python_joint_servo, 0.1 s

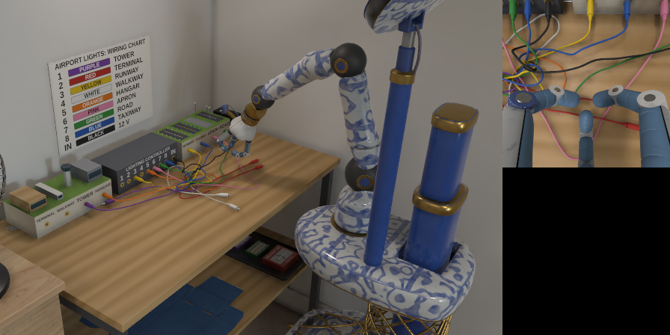R joints -28 8 -28 122 10 22 112, 537 15 88, 49 1 -87, -43 -87 -25, 19, tips 0 -18 133, 15 9 132, -15 9 133. Torso joints 394. Base. Camera -515 1457 960, 49 -74 -46, -82 -57 4
arm.servo_j([-0.482, 0.147, -0.481, 2.123, 0.182, 0.380, 1.960])
arm.gripper.move(0.019)
arm.move_thumb(0.000, -0.018, 0.133)
arm.move_index(0.015, 0.009, 0.132)
arm.move_middle(-0.015, 0.009, 0.133)
torso.move(0.394)
base.move(0.000, 0.000, 0.000)

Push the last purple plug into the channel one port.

arm.servo_j([-0.636, 0.152, -0.523, 2.117, 0.029, 0.383, 2.220])
arm.move_index(0.016, 0.009, 0.132)
arm.move_middle(-0.015, 0.008, 0.133)
